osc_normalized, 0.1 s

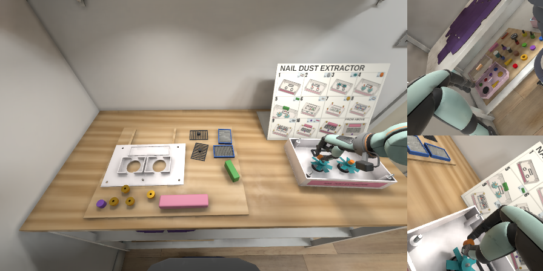R 457 -388 888, 0 1 -100, 95 30 0, 3, tips 12 28 104, 13 48 106, 6 37 53. L 70 331 469, 0 0 -100, -100 0 0, 81, tips 13 10 103, 18 -89 104, 3 -89 105. Base. Head 0 38. Camera 172 -1 1312, 66 0 -75, 0 -100 0

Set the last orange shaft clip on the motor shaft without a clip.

[0.003, -0.057, -0.029, 0.005, 0.000, -0.031, 1.00, 0.000, 0.000, 0.000, 0.000, 0.000, 0.000, 0.000, 0.000, 0.000, 0.000, 0.000, 0.000, 0.000, 0.000, 0.000, -1.00, 0.000, 0.000, 0.000, 0.000, 0.000, 0.000, 0.000, 0.000, 0.000, 0.000, 0.000, 0.000, 0.000, 0.000]
